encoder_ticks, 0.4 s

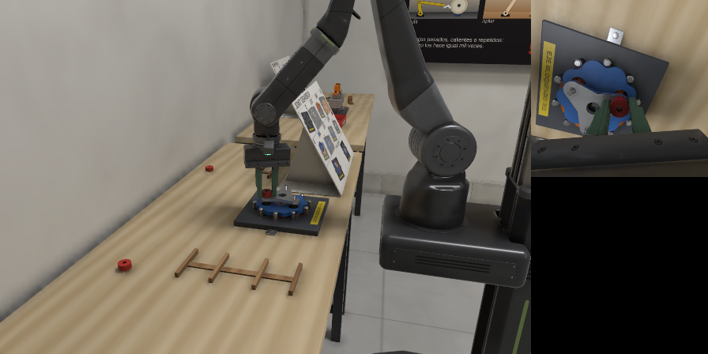R joints -14 34 106 0 40 -99, 460 29 68, 0 0 -100, 92 39 0, 26. Torso joints 485. Base. Camera 184 1013 494, 26 -90 -35, -96 -27 0
1893,2436,3250,2045,2504,917,26,485,0,0,2048

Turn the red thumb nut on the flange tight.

1894,2436,3253,2043,2499,1523,18,485,0,0,2048
